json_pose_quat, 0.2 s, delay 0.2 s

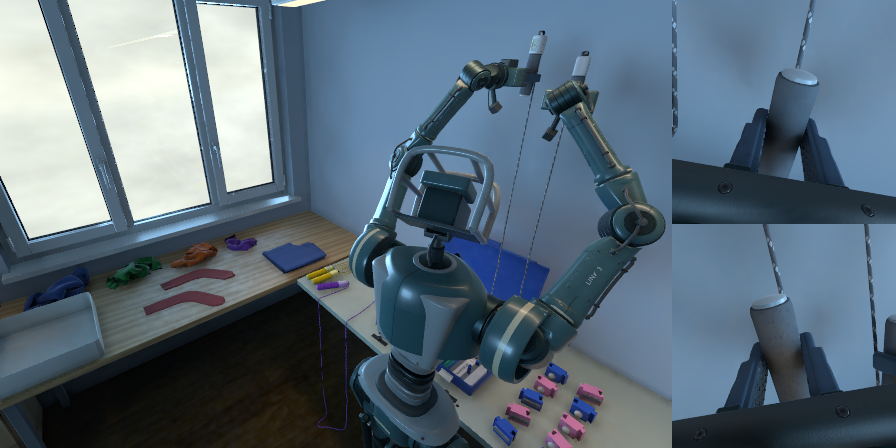R 509 -32 951, 96 26 -12, -26 96 -1, 30. L 531 100 1006, 97 -25 -5, 25 97 0, 30. Base. Camera -578 -408 1064, 55 71 -44, 79 -61 -1
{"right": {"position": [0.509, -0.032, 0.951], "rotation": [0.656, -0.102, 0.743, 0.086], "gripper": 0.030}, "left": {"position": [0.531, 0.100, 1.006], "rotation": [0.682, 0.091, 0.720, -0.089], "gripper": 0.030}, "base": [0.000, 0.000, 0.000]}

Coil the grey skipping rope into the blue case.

{"right": {"position": [0.494, -0.018, 0.897], "rotation": [0.622, -0.106, 0.772, 0.082], "gripper": 0.000}, "left": {"position": [0.525, 0.113, 1.006], "rotation": [0.682, 0.092, 0.720, -0.088], "gripper": 0.000}}
